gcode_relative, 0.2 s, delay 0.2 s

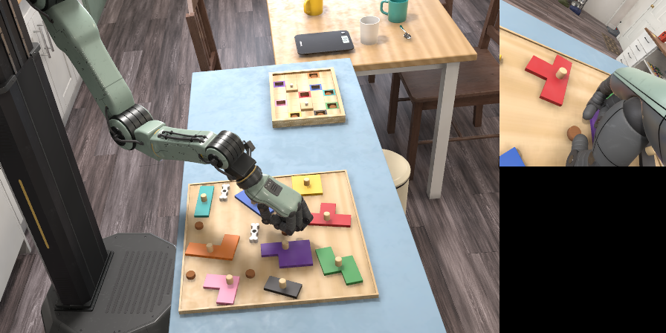R 649 -317 829, 2 -1 -100, 95 -31 2, 14, tips 22 33 129, 23 80 131, 8 52 89, -13 49 80. Base. Camera 747 -1364 1848, -13 78 -61, 99 9 -9

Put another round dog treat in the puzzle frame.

G91 G1 X-0.1 Y0.3 Z-9.4 A0.0 B0.5 C0.0 S14.0
